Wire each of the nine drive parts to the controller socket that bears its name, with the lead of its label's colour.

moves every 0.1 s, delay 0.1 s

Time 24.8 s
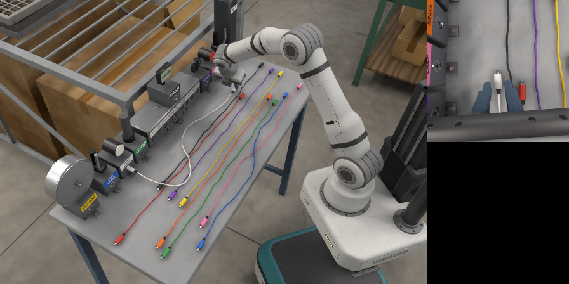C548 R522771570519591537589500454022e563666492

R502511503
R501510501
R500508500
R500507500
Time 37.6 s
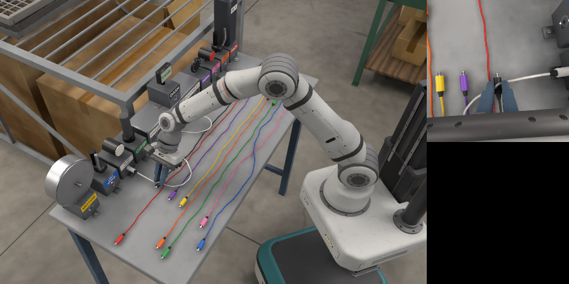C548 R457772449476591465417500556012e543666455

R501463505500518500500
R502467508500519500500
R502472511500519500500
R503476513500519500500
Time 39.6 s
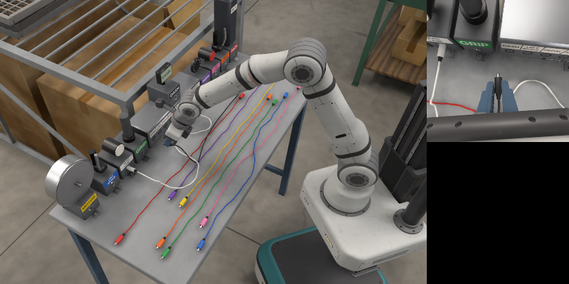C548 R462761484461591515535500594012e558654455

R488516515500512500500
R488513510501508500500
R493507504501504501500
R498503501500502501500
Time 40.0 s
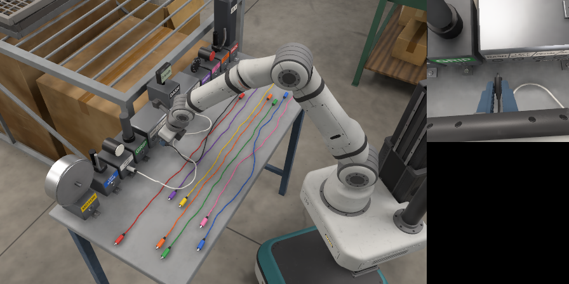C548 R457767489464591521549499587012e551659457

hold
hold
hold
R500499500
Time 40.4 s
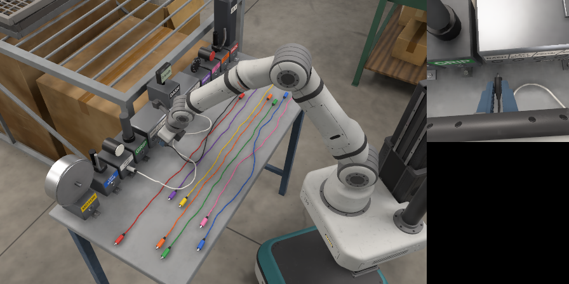C548 R457768489463590521550500586012e550660457

R499499501
R496499504500500499500
R492499506
R491499507499500499500
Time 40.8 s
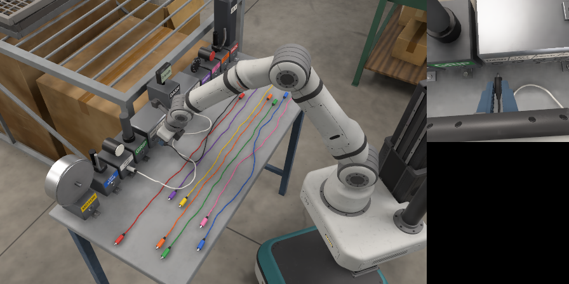C548 R456767490464591521550500586012e550660457

R492500506
R493499505
R494500504
R494499504
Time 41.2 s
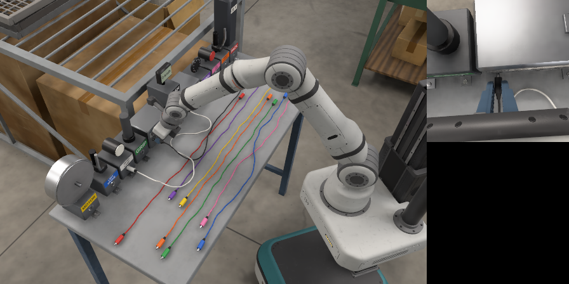C548 R453767492465591520550500586012e548662459

R492499505
R490500506
R488501507
R487502508
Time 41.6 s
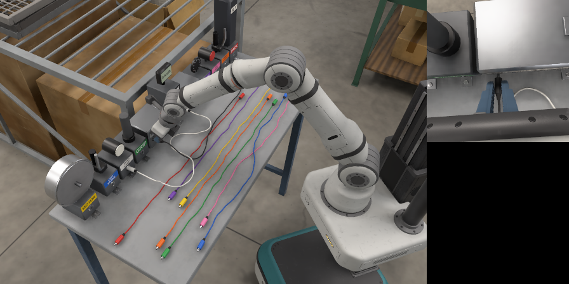C548 R452766493465592520550500586003e547663459

R494502504501500500495
R500500500500500500500
R500500500
hold
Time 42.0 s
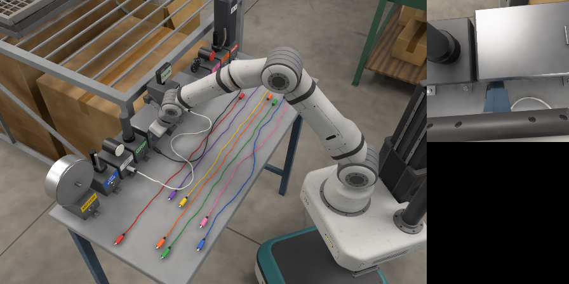C548 R450767494465591520550500586000e546664460

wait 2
R501500497500503500522
R501501493500506501500
R501502488501510501500
R502503486501512501500
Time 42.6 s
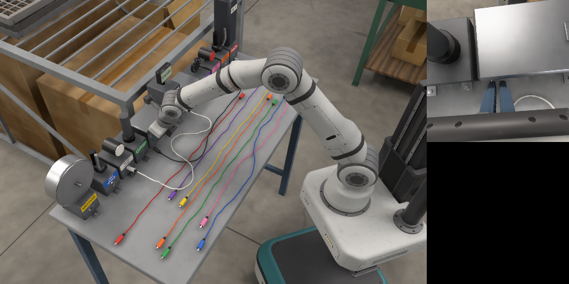C548 R450767493465591522554501584010e546664459

R502502488501511500500
R501501492500508500500
R500500496
hold
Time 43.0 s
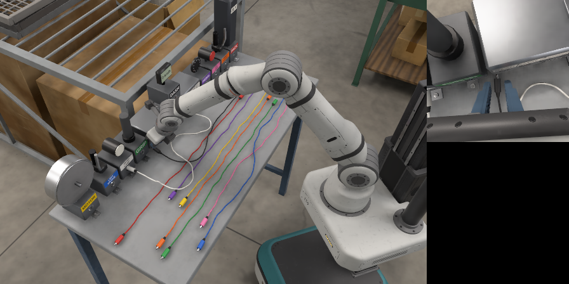C548 R451768488468591528565500576022e545664455

hold
hold
R500507500
R500513500500501500500
R500515501
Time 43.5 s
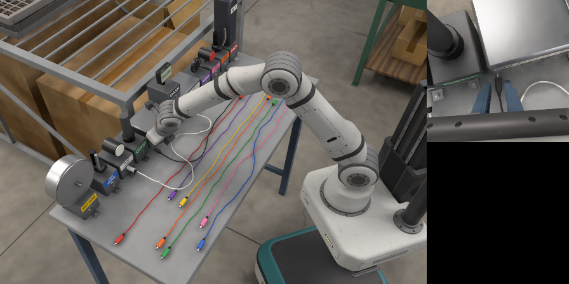C548 R451769488468591528566500575022e544664455

R500512501
R500509501
R500509500
R500508500
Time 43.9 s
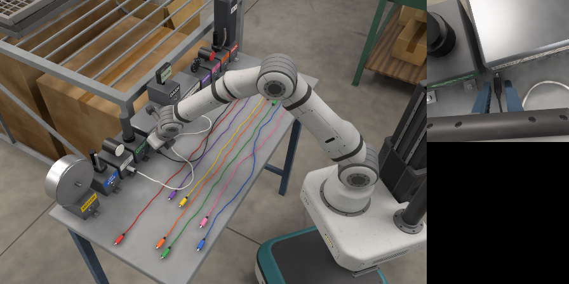C548 R451774488469591528567500575022e542667456

R501508500
hold
R500502500
hold
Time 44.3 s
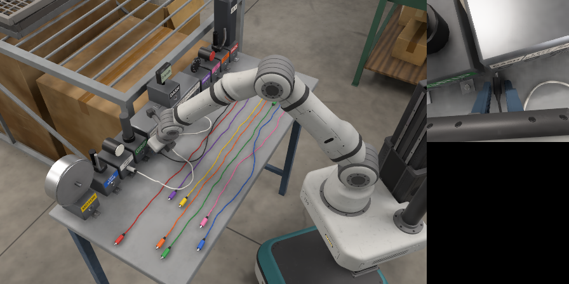C548 R451777488469591528567500575022e541668456

R500500500500500500478
hold
hold
hold
hold
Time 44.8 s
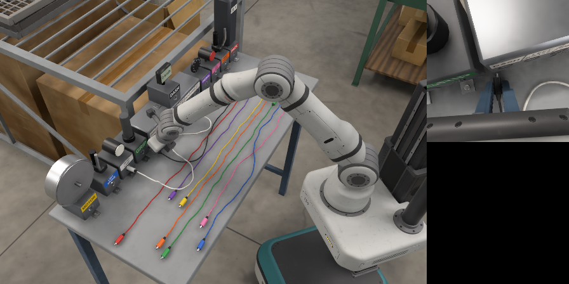C548 R451777488469591528567500575013e541668456

hold
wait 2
R502492498500498500500
R505483497500496500500
R507476496500495500500
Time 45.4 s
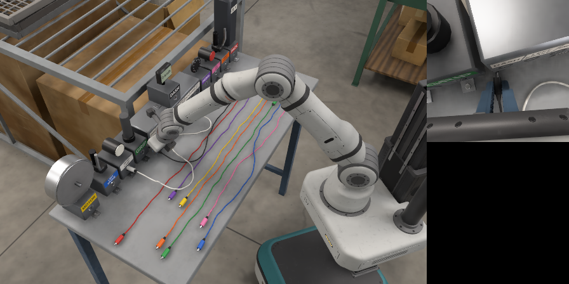C548 R451775488468591527565500576012e541667456

R509476497500494500500
R512482500500491500500
R517490504500489500500
R511501507500491500500
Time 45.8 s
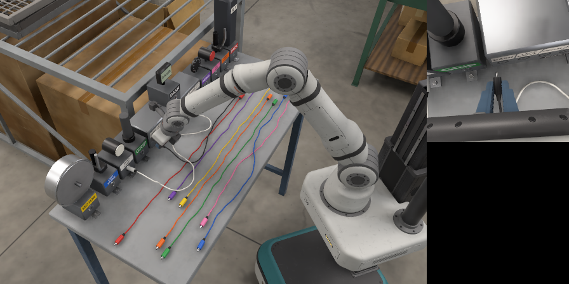C548 R455767487465591524557500582012e548661455

R502508507500494500500
R498508504500496500500
R499503502
R501500501
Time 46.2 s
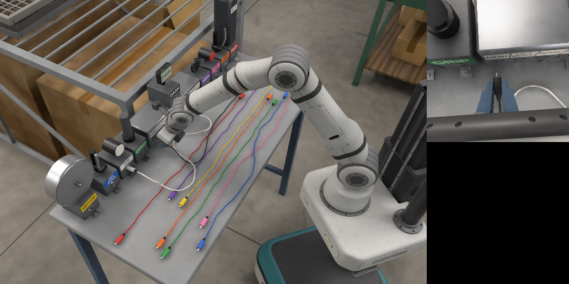C548 R457769489463591521550500587012e549661457

hold
hold
hold
hold
R496499503
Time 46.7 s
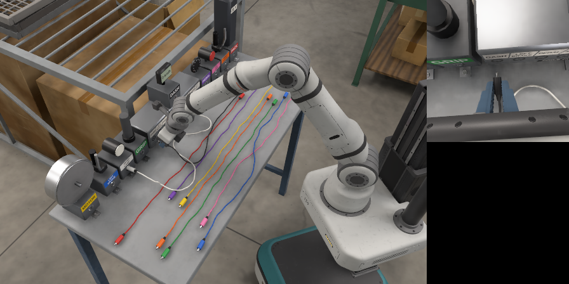C548 R457769489463591521550500587012e549661457

R492499506
R490500507
R491499506
R494499505
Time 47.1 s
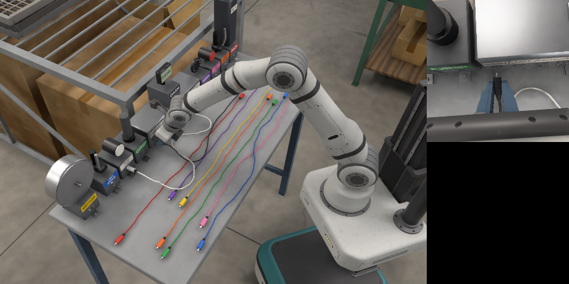C548 R454769491463591521550500587012e548662458

R495499504
R495500503
R493500503
R492500505
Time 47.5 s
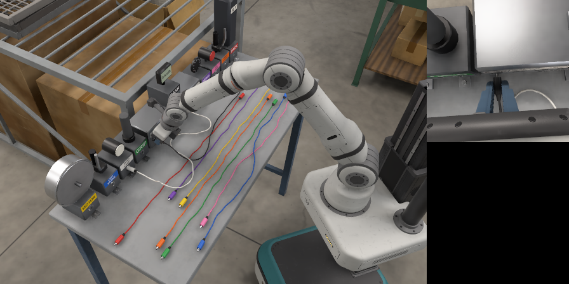C548 R453769493464591521550500587012e547663459

R491500505
R490500505501500501500
R491500505
R493500504
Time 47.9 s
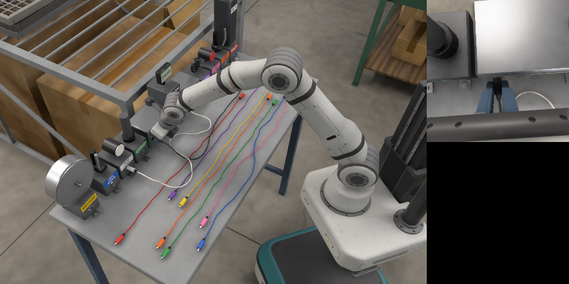C548 R451769493465591520550500587012e545665460

R496501502501500502500
R498501501
R500501500
hold
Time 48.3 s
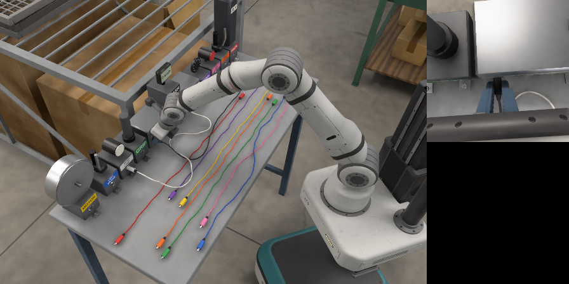C548 R451769493464591521550500586012e546664459

R501500499
hold
hold
R501500499500500500510
hold
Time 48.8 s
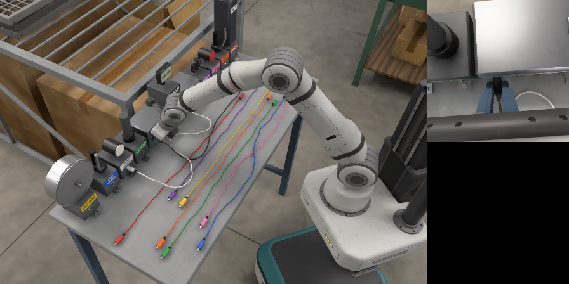C548 R451769493463590522550500586012e546664459

hold
R500500500
R502496499500499500500
R505488497500498500500
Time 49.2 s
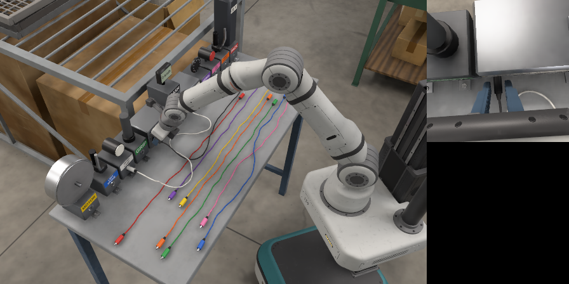C548 R451769493463590522550500586022e546664459

R508479491500495500500
R508474481500490500500
R505477471500486500500
R499486465500483500500
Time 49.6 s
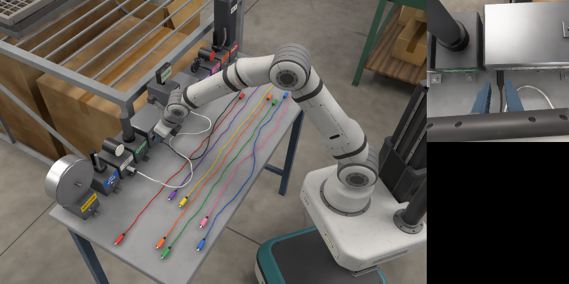C548 R454762489462590519544500590022e551659457

R494494462500482499500
R491498461500481499500
R491498460500481500500
R491498461499482500500
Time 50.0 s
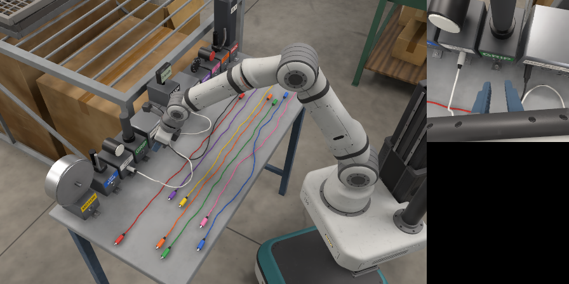C548 R452758474459591509520499598022e553657453

R491498461499482500500
R491499461500481500500
R491499460500481500500
R491499460500481500500
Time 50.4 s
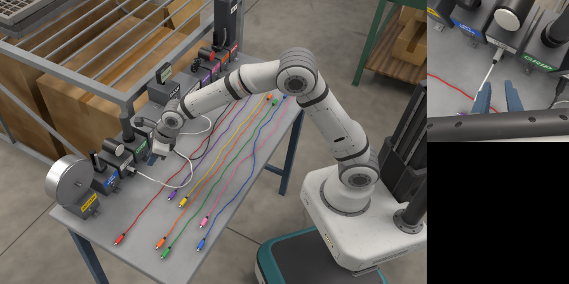C548 R449758458458591498494500600022e552657449

R490500461500481500500
R490501461500481500500
R490502461499482500500
R490502461499482500500
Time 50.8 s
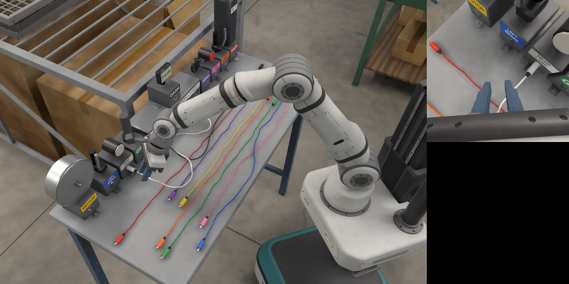C548 R445758442460591487468499595022e549660445

R489503462500481500500
R489504461500481500500
R489505461500481500500
R489504461500481500500
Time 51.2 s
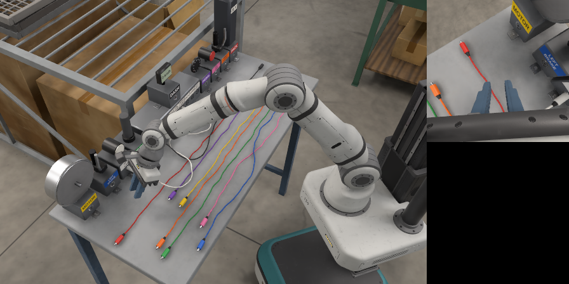C548 R441759426465591477444499583022e543664440

R488505462500481500500
R488505462500482500500
R489508464499482500500
R490512467499483500500
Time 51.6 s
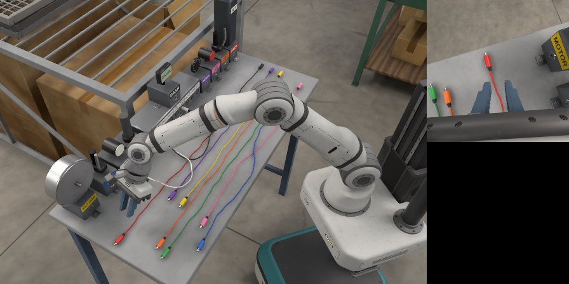C548 R436761411473591469424499565022e536671435

R491516474500486500500
R493516482500490500500
R496512491500494500500
R499506497
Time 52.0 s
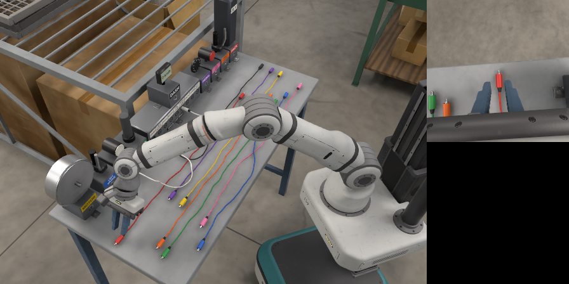C548 R432767399480591464413500549022e530680431

hold
hold
hold
hold
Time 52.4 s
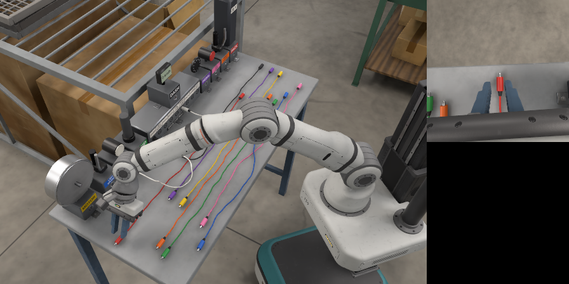C548 R432768399481591463412500547022e529681431

R499505500500502500500
R497511500500504500500
R497514500500504500500
R498512500500503500500
R499509500500502500500
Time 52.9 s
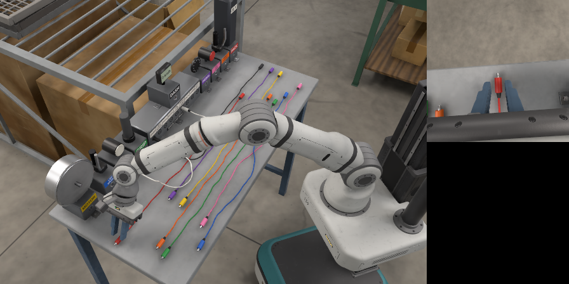C548 R431772399479591464413500550022e528683430

R500509500
R500509500
R500508500
R500504500
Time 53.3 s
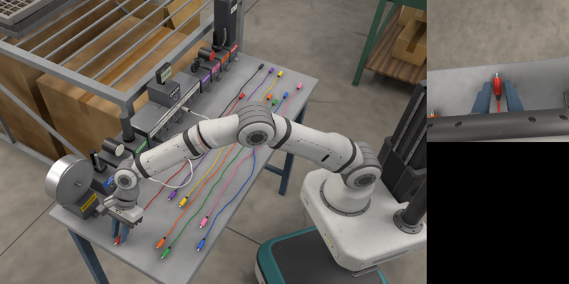C548 R431776399479591464414500552022e527684430

hold
R501500500500500501478
hold
hold
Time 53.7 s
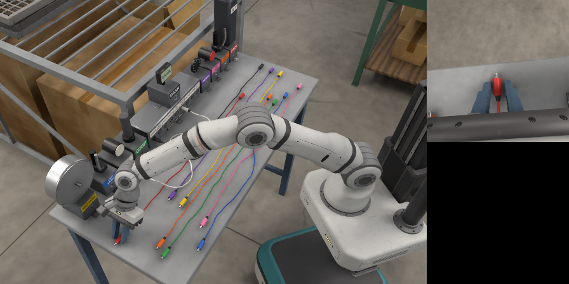C548 R431777399478591464414500552022e526685430

hold
hold
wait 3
R499490500500502500500
R500479501500503500500
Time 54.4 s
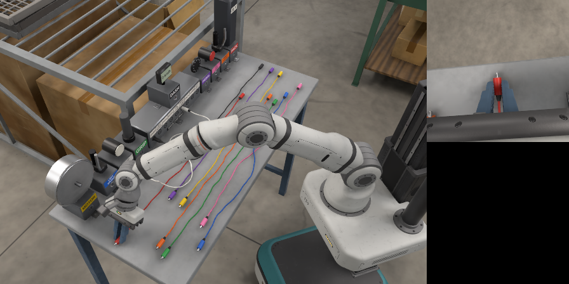C548 R431777399478591464414499552012e527684430

R502464505500506500500
R505458512500509500500
R510459526499512500500
R515468540500514500500
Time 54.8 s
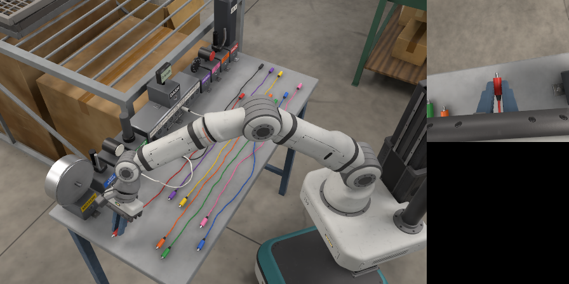C548 R431765401475591466419499559012e531678431

R519476550500516499500
R520482553500516499500
R522487554500517500500
R522491555500517500500
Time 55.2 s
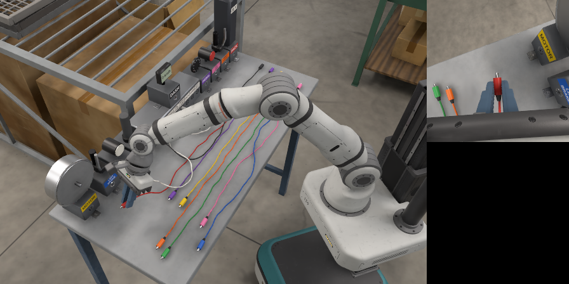C548 R438754419469591472433500574012e542665438

R524495555500517500500
R524498555501516500500
R524501555501516499500
R525502554500517499500
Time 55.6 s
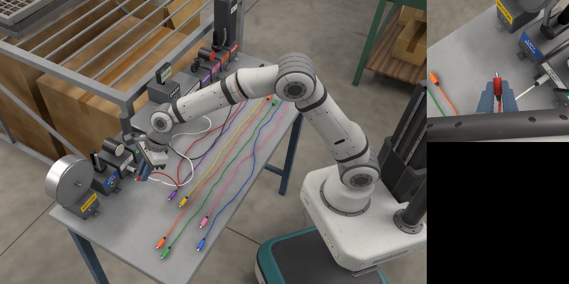C548 R447752441462590480452500588012e552657446

R525504554500517500500
R526505554500517500500
R526506554501516500500
R525507554501516500500
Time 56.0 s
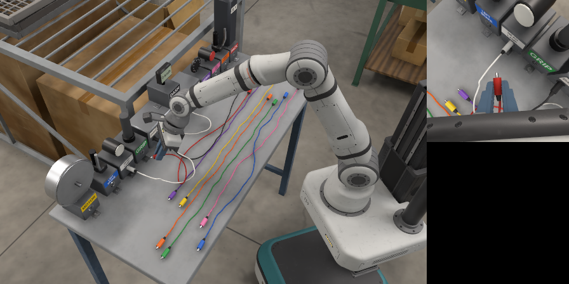C548 R458753463459590489474500597012e559653452

R525507554500516500500
R526507554500517500500
R526508554500517499500
R526508554501517499500
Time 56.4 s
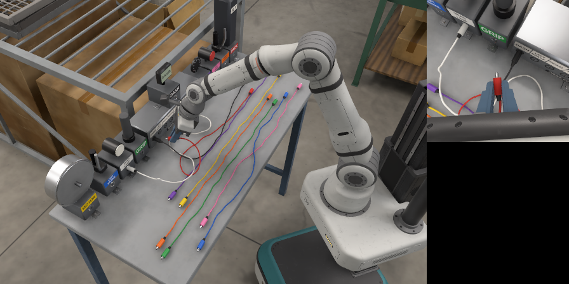C548 R468756485457590498497501600012e564651459

R527508554501516500500
R527507554500516500500
R527507554500517500500
R526508553500517500500
